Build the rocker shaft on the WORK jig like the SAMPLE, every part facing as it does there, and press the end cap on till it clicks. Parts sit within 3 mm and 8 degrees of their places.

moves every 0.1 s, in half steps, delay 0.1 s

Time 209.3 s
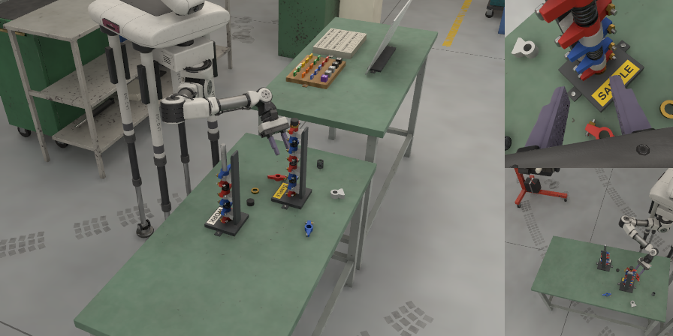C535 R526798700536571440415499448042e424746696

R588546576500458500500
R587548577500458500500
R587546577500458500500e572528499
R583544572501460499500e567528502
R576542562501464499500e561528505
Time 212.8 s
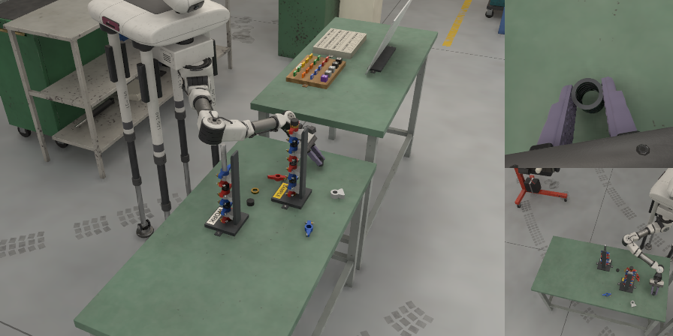C535 R565828728563571469456500410027e456768695

R467436491500514500500
R447438484500522500500
R424442476500530500500e456462495
R413440471500536500500e452458496
R407438465500540500500e452460499
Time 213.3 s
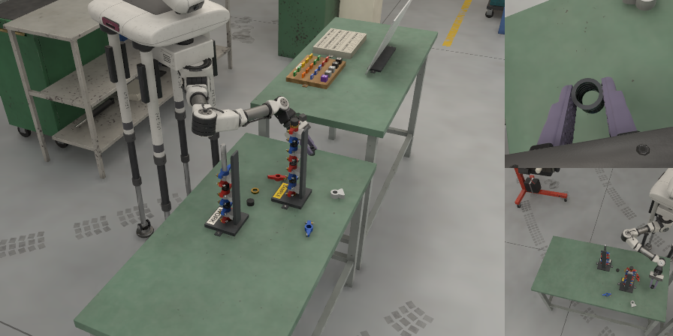C535 R553813724557571459442500419027e449758694

R407434463500540500500e448458501
R406434460499538501500
R408434458500536503500
R409434454501536501500
R412432451500534500500
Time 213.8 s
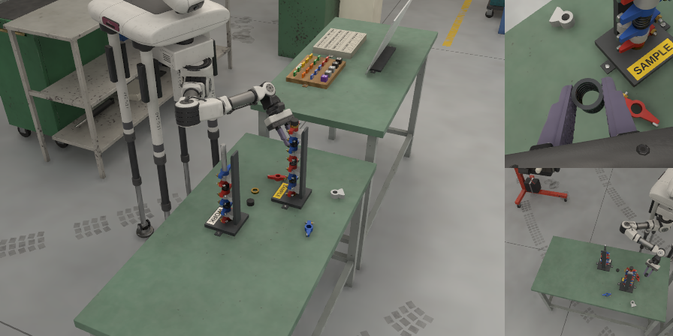C535 R530796714541571443419500442027e435748694

R414432445500532500500
R419432444499530501500
R420432439499528501500
R424432438500524500500
R428432433500522500500
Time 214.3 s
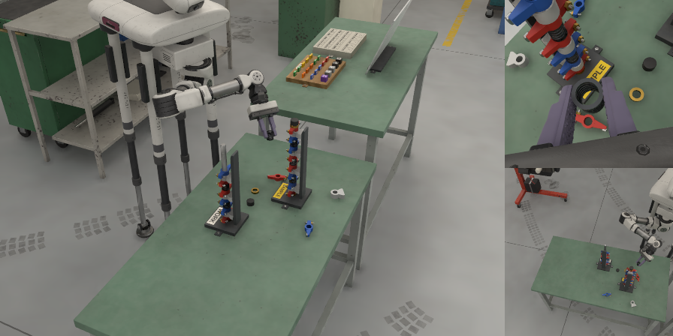C535 R509779701525571434407500464027e416741698

R431432431500522500500
R434434428499520501500
R435434426500518500500
R439434425500516500500
R445434421499514499500
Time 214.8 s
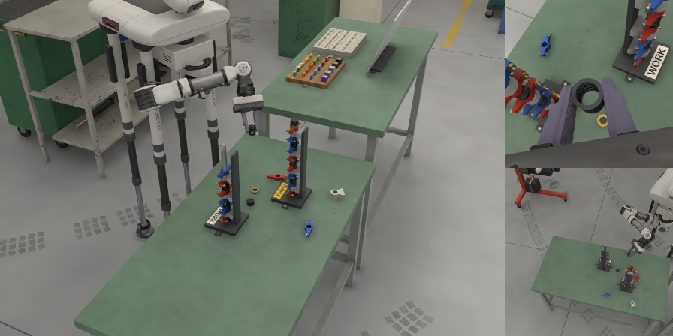C535 R492762683513572431402500481027e399738705

R447436419497512500500
R449436417499510501500
R451436417500510500500
R456442418500508500500
R457458420499506499500
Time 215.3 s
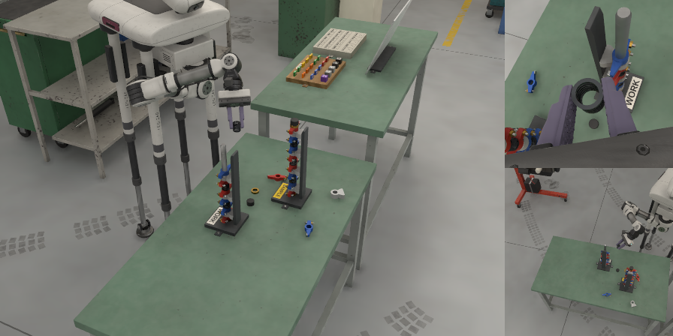C535 R479746662507572431400500490027e391735710

R459476421497504500500
R465496426
R469508436
R477510451
R482508467
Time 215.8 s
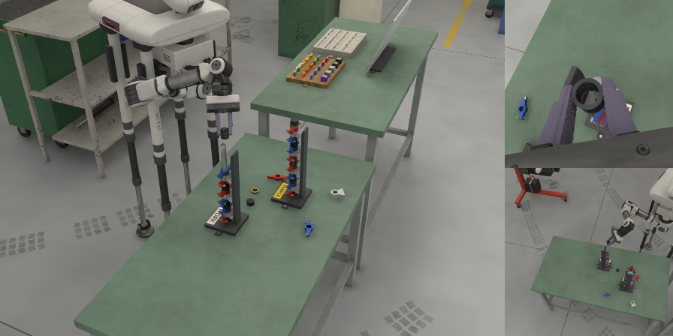C535 R470743644505571430400500493027e389736712

R491504483
R497502494
hold
hold
hold
R504504496
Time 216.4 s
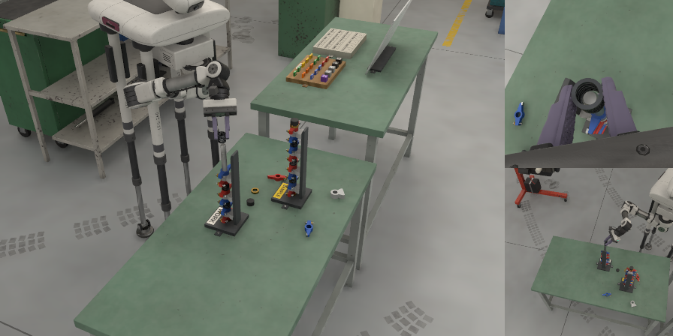C535 R468744641505571430400500493027e388738712

R507510490
R505514491
R501514496
R500516500
R500524500
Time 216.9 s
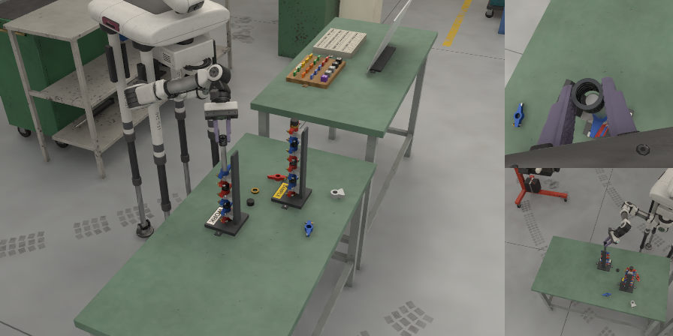C535 R469747639505571430400500493027e388739711

R500544500
R500564500
R500584500
R500592500
R500582500
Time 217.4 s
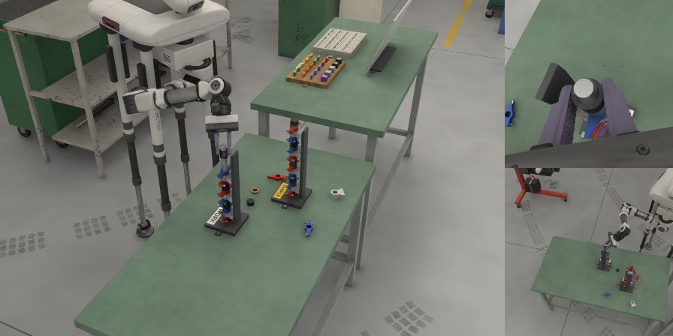C535 R469761640505571430400500493027e386745711

R501560501
R499534501
R500518500501500499510
R500506500501500499508
R500502500
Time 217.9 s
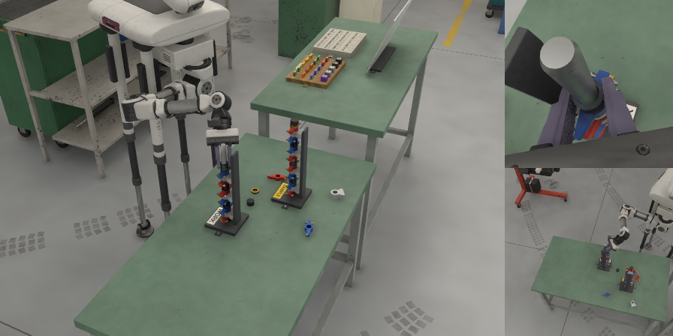C535 R469773640505571430400500493027e384752711

R500502500
hold
hold
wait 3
R499484504
R499470513
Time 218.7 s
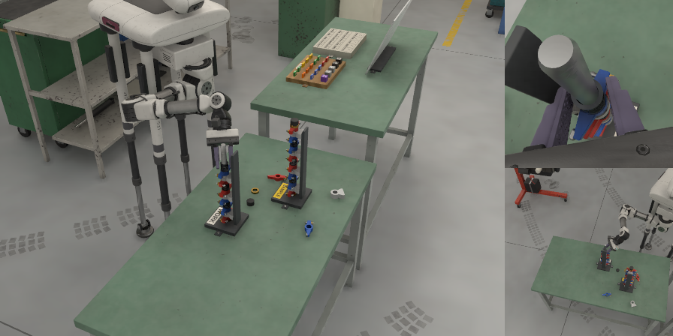C535 R469773640505571430400500492035e384752711

R498468531
R496478551499500501540
R497486565501500501540
R503488568501500501540
R522484550506498500540
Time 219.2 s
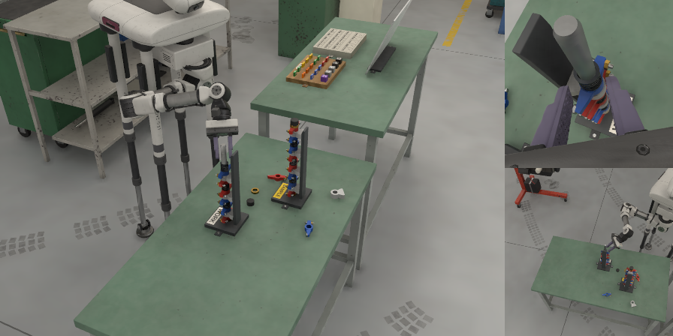C535 R469767649505571430400500492037e382749713

R545480531510494501540
R573472510517490502533
R593470499521486503500
R609470489524480503500
R613474481526474505500
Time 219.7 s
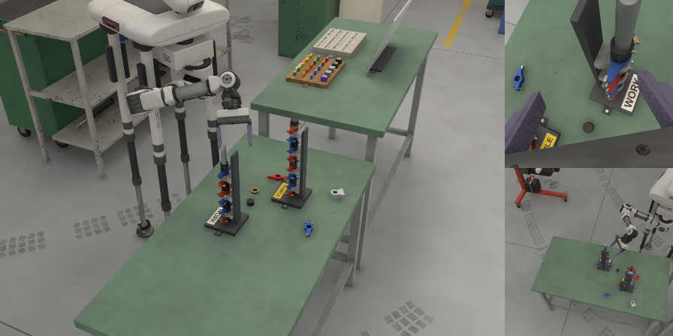C535 R482761656508578438401500486099e392743707

R609484473524468506500
R601492468523466508500
R589502463520466508500
R579508459520464508500
R570516456519464509500
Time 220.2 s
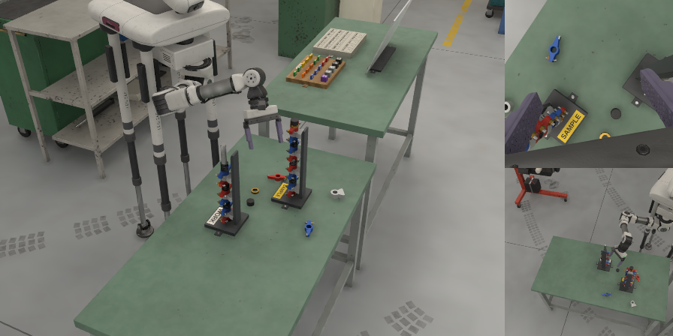C535 R508758649516590459408499461099e418738698

R565524454517462511500
R560532452515462511500
R555542453512462508500
R551554457507460507500
R548568460505458507500
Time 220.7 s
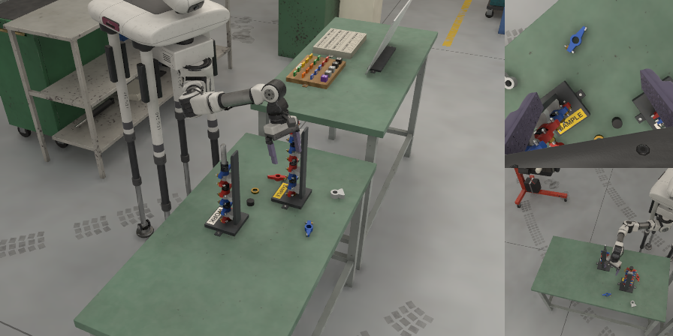C535 R524764638518596480425500434099e443740696

R544584464502458504500
R540598469499458501500
R532608475497460497500
R528614482495462493500
R519620488495464490500
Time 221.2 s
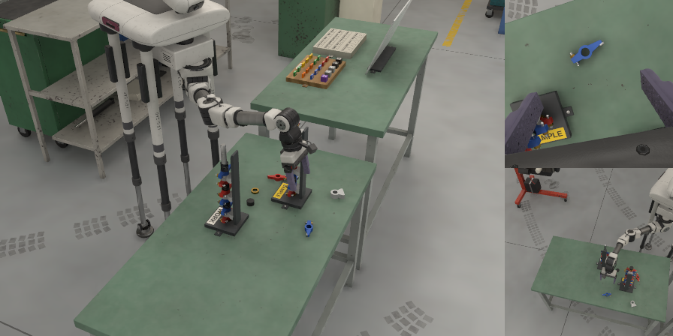C535 R535785630521597489454500411099e458750697

R515620492495466487500
R514618497497470486500
R514612499497474486500
R517596499498482490500
R518578498497490494500
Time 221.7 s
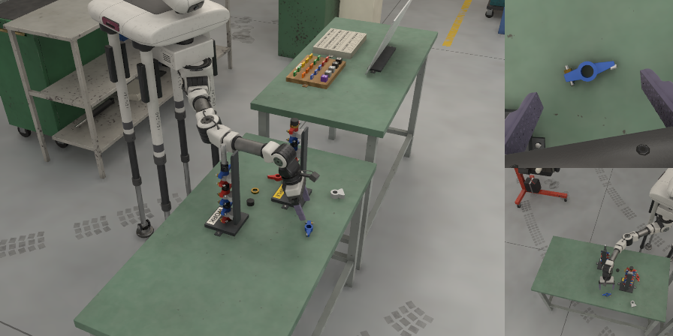C535 R539815629533594494480500402099e455767695

R518556498
R515540498499498499500
R507520498
hold
R500500500
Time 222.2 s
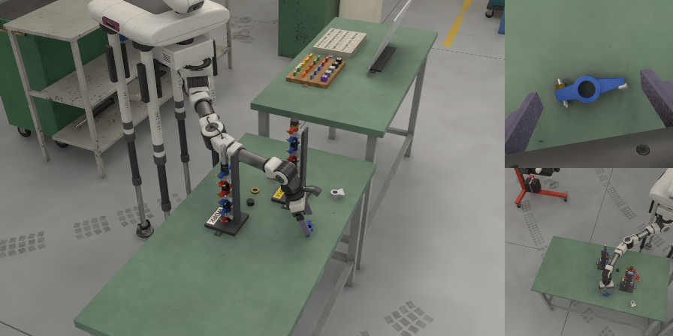C535 R543829629536593495486500401099e458774696

hold
hold
R501506499501498501500
R503512500501496501500
R504520501500496500500
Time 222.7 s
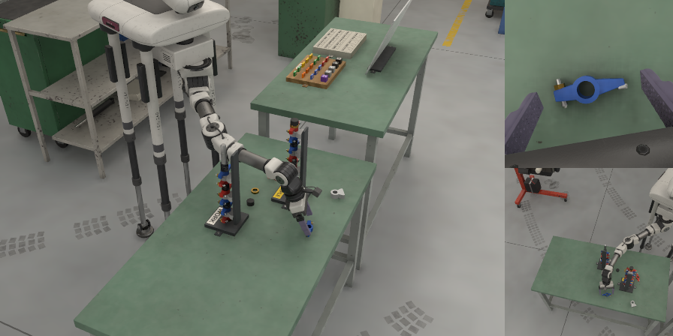C535 R543829629536593495486500401099e459774696

R503524500
R501522499
R500518500500498500460
R500512500500500500460
R500508500500500500460
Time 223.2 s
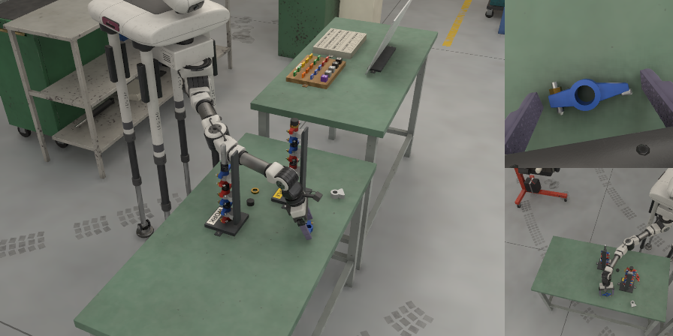C535 R544834629536593496488500401099e461776697

R500502500500500500460
R500500500500500500460
R500500500500500500490
R500500500500500500490
R500500500500500500490
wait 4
R500484500
R500466500
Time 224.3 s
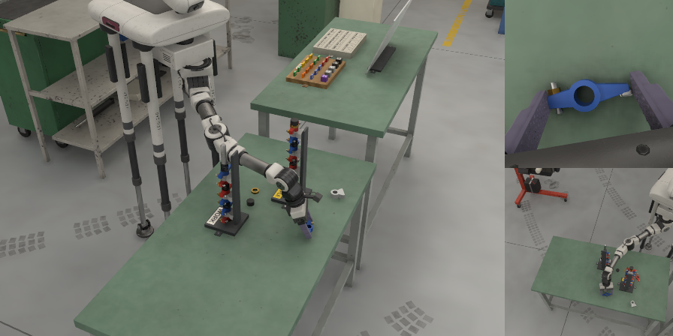C535 R544835629536593496488500401080e461777697

R499440499500502500500
R496424496500506500500
R490408488500516500500e488464495
R484402482500528500500
R475402477500536500500
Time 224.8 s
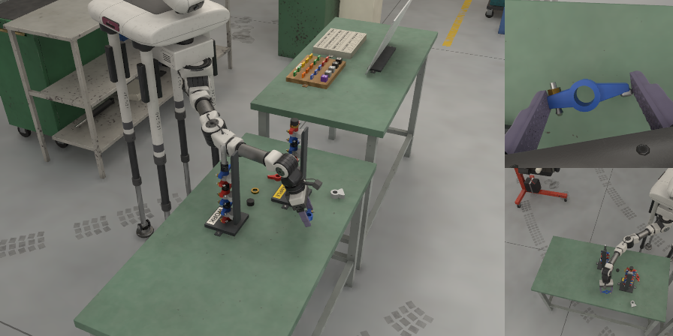C535 R542818627536593493481500402080e459770696

R472402474500540500500
R464406472500540500500
R459410470500540500500
R449418467500540500500
R441424464500542500500
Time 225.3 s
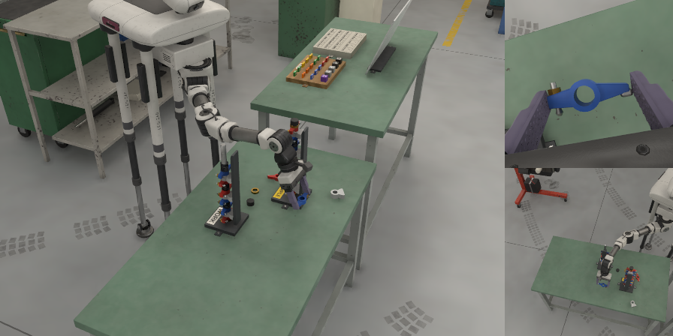C535 R534794620531593481449500414080e454758695

R431430460500542500500
R421438459500540500500
R406450457500538500500
R398464454500536500500
R391480453500532500500
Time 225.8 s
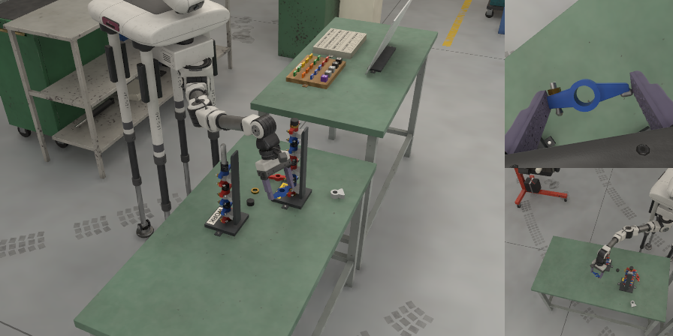C535 R514779610523593471422500437080e448748695

R389494455500528500500
R388508459500524500500
R388514465500524500500
R387526472500526500500
R387534477500528500500
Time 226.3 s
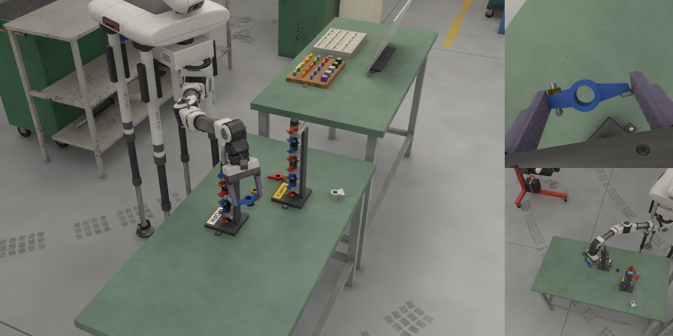C535 R486779600515593467410500457080e435748694

R389544490500530500500
R391548500501532501500
R394556511501536501500
R400560519500538500500
R405566529500540500500e412542525
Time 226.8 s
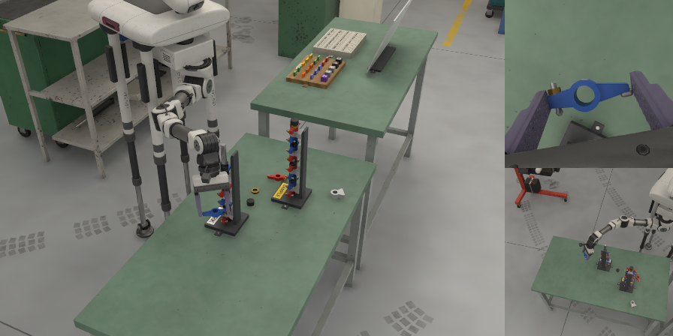C535 R459791599505593464401499484080e414753696

R412570536500540500500
R420572543501540501500
R425574548500540500500
R428574554500540500500
R434576556500540500500
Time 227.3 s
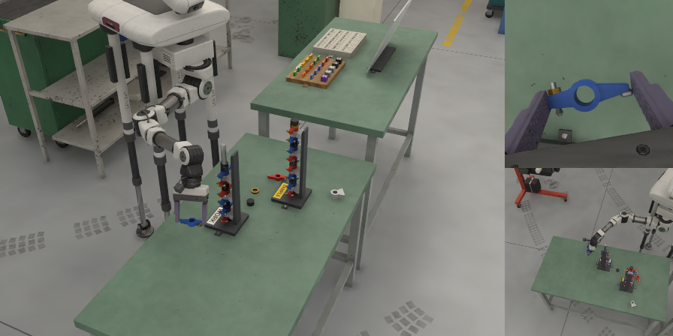C535 R438809609492593463402500519080e393763704

R447574552501536501500
R459576544503530500500
R474572528501518499500
R485568516500510500500
R495554506
